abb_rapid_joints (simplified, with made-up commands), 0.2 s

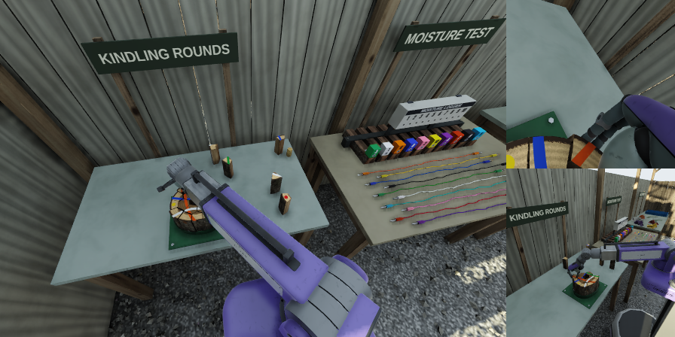R joints -33 84 83 -7 -54 10, 596 353 128, -8 -8 -99, 90 42 -11, 28, tips 14 25 122, 23 67 123, 6 69 123, -8 29 64, -17 31 56. Torso joints 699. Base. Head -12 50. Camera 31 156 874, 63 -14 -77, -21 -98 0
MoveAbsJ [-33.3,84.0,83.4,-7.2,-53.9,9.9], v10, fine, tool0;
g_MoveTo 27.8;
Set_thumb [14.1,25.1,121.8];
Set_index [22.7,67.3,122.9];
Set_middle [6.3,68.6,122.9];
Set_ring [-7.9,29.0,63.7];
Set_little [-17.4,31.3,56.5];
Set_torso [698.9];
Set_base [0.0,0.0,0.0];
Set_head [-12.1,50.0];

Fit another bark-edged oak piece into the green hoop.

MoveAbsJ [-33.3,84.0,83.3,-7.3,-53.8,10.0], v10, fine, tool0;
g_MoveTo 13.8;
Set_thumb [15.1,35.1,118.8];
Set_index [22.7,61.8,122.0];
Set_middle [6.8,63.6,121.4];
Set_ring [-8.0,29.0,63.7];
Set_little [-16.8,31.3,57.3];
Set_base [0.1,0.0,0.0];
